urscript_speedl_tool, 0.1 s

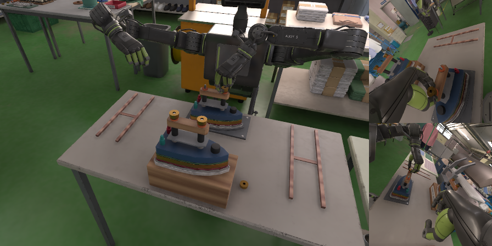R -169 414 835, 20 98 -4, 76 -18 -62, 20, tips 16 22 106, 17 71 107, 6 44 74, -10 41 66, -22 39 59. L 158 487 801, 1 100 1, 90 -1 44, 19, tips 15 -29 124, 24 -62 125, 5 -63 124, -10 -41 57, -21 -40 52. Base. Camera 667, 0 64 77, 100 0 0

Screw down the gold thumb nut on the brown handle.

speedl(in_tool([0.000, 0.000, 0.000, 0.00, 0.00, 0.00]), a=5) # right
rq_move(201) # right
set_thumb([0.000, 0.000, 0.000]) # right
set_index([0.000, 0.000, 0.000]) # right
set_middle([0.000, 0.000, 0.000]) # right
set_ring([0.000, 0.000, 0.000]) # right
set_little([0.000, 0.000, 0.000]) # right
speedl(in_tool([0.000, 0.000, 0.000, -0.01, -0.01, 1.82]), a=5) # left
rq_move(245) # left
set_thumb([0.000, 0.000, 0.000]) # left
set_index([0.000, 0.000, 0.000]) # left
set_middle([0.000, 0.000, 0.000]) # left
set_ring([0.000, 0.000, 0.000]) # left
set_little([0.000, 0.000, 0.000]) # left
set_base([0.000, 0.000, 0.00])
